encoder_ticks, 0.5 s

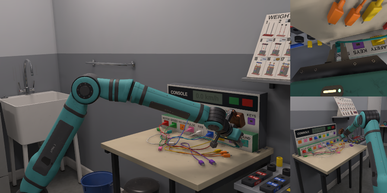R joints 26 27 84 48 40 -70, 977 -324 49, 72 19 -67, -25 97 0, 13. Camera 66 -1405 531, 38 91 -18, 92 -39 -4
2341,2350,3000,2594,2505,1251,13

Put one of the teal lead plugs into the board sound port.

2339,2358,2987,2591,2518,1247,0
